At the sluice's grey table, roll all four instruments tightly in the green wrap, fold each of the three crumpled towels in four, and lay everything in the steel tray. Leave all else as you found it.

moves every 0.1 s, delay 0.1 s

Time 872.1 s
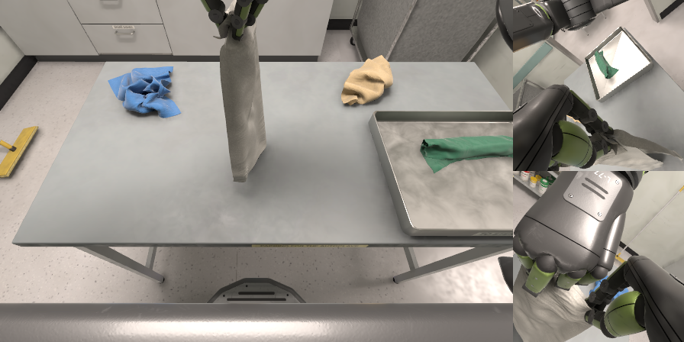C558 R498538346497600493400497499000t516534625i525548625m507549626r490543556l478542551e574526311 L497538325502600507400503493000t514466625i525453625m507451626r490457556l478459551e409524302 E500558

R511469494500499500500 L511469494e516481500
R510472494 L510473495
R509476495 L508476496
R506483496 L506482497
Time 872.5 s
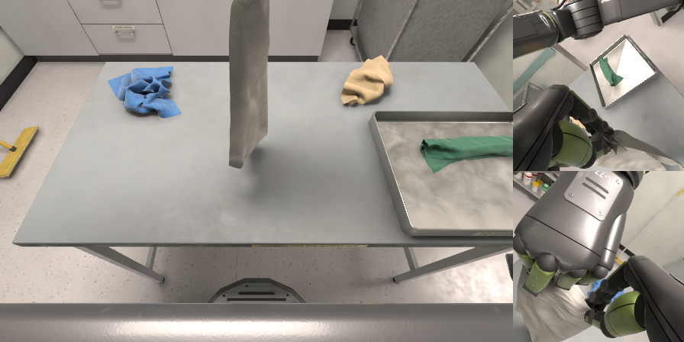C558 R502525344497600493400497498000t516534625i525548625m507549626r490543556l478542551e573519309 L502525324502600507400503493000t514466625i525453625m507451626r490457556l478459551e416515302 E500558

R503490497 L504489497
R501495498 L502495498
hold
R500499499
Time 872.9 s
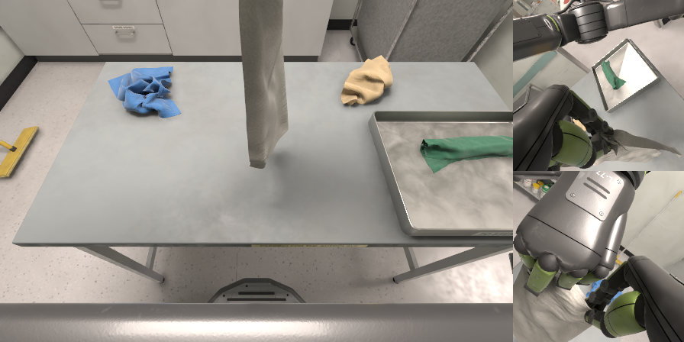C558 R504520343498600493400497498000t516534625i525548625m507549626r490543556l478542551e572516308 L504520323502600507400503493000t514466625i525453625m507451626r490457556l478459551e419512302 E500558

hold
hold
hold
hold
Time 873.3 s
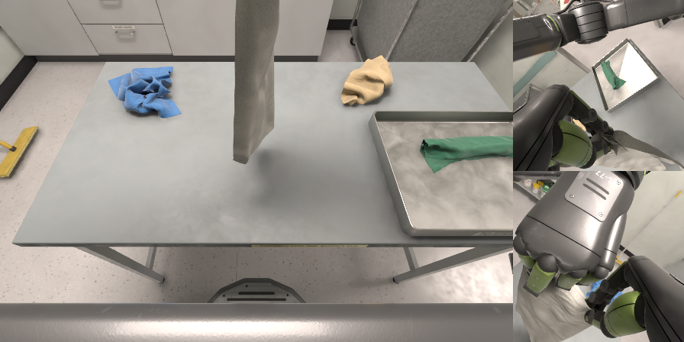C558 R504520343498600493400498498000t516534625i525548625m507549626r490543556l478542551e572516308 L504520323503600507400503493000t514466625i525453625m507451626r490457556l478459551e419512302 E500558

R499499498
hold
hold
hold
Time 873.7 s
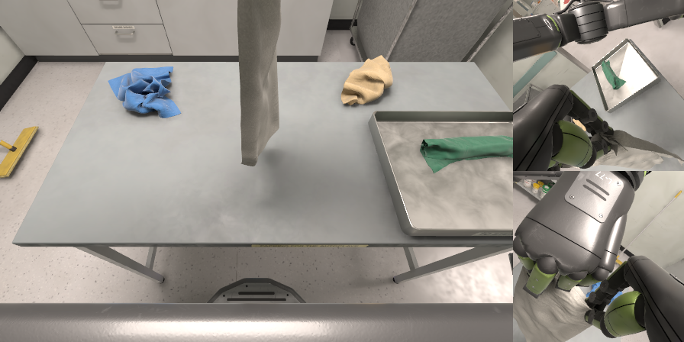C558 R504520343498600493400498498000t516534625i525548625m507549626r490543556l478542551e572516308 L504520323503600507400503493000t514466625i525453625m507451626r490457556l478459551e419512302 E500558

L500499498
hold
hold
L500499499
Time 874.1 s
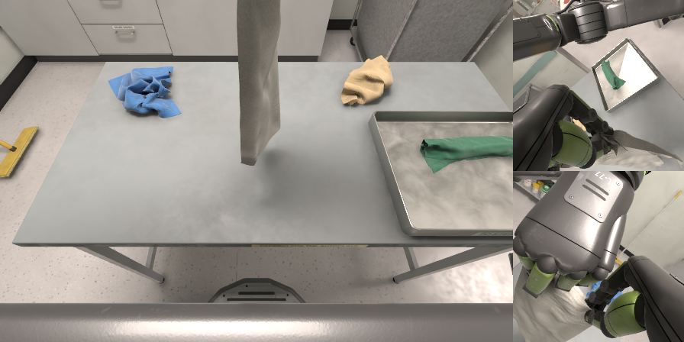C558 R504520343498600493400498498000t516534625i525548625m507549626r490543556l478542551e572516308 L504520323503600507400503493000t514466625i525453625m507451626r490457556l478459551e419512301 E500558

hold
hold
hold
hold
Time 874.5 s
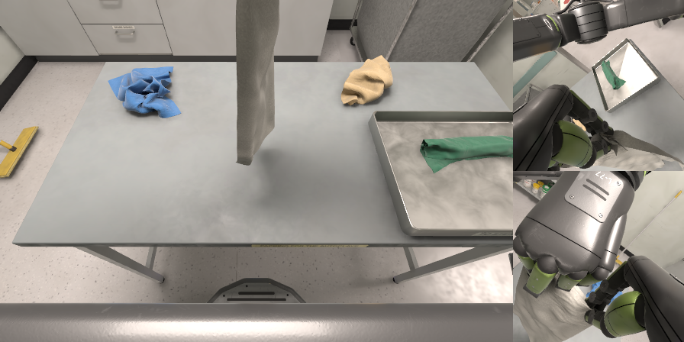C558 R504520343498600493400498498000t516534625i525548625m507549626r490543556l478542551e572516308 L504520323503600507400503493000t514466625i525453625m507451626r490457556l478459551e419512301 E500558

B500497500
B499491500
B497483500
R505499498 B496476500
